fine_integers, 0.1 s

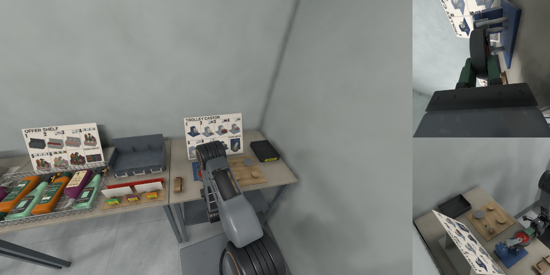R 468 5 887, 100 -5 5, 5 0 -100, 24. Base. Camera 22 141 1582, 74 -23 -63, -30 -96 0
46765,505,88728,-11455,12091,-12740,2445,0,0,0

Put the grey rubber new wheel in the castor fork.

47174,847,88810,-11244,12264,-13057,1849,9,0,3
